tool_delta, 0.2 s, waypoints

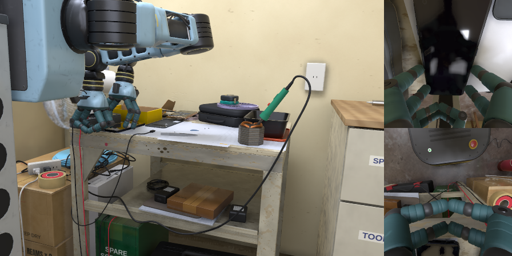R -289 224 962, -3 100 -7, -94 0 35, 0, tips 19 -6 109, 19 7 109, -19 7 108, -19 -7 108. L -230 202 1057, -8 97 -23, 93 -1 -37, 70, tips 18 42 131, 19 -44 130, -19 -37 131, -19 36 131. Base. Camera 841, 1 19 98, 100 -3 0

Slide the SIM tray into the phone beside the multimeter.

R502500502500501502500t500501499i500499499m500499499r500501499 L497499504501499500485t500496500i500506501m500500500r500500500 B500500500
